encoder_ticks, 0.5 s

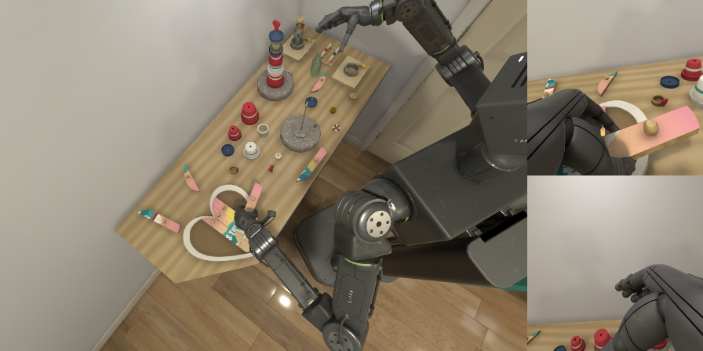R joints 67 33 -42 103 76 -63 61, 558 -20 1267, -12 77 -62, 97 21 7, 81, tips 13 -10 103, 18 89 104, 3 90 105, -11 90 102, -24 88 86. L joints -55 20 42 132 51 -42 38, 280 411 942, 38 -38 -84, -73 -69 -2, 18, tips 11 -18 104, 12 -59 106, 5 -37 53, -9 -36 47, -18 -35 43. Torso joints 819. Base. Camera 79 425 1792, 32 -13 -94, -45 -89 -3
2813,2427,1566,3215,2911,1326,2737,81,13,-10,103,18,89,104,3,90,105,-11,90,102,-24,88,86,1419,2279,2527,3549,2624,1575,2478,18,11,-18,104,12,-59,106,5,-37,53,-9,-36,47,-18,-35,43,819,0,0,2048

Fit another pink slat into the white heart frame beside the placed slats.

2813,2425,1565,3207,2912,1327,2732,81,13,-10,103,18,89,104,3,90,105,-11,90,102,-24,88,86,1424,2281,2524,3548,2619,1571,2482,2,13,-29,102,14,-48,102,5,-37,53,-9,-36,46,-18,-35,43,819,-1,1,2048
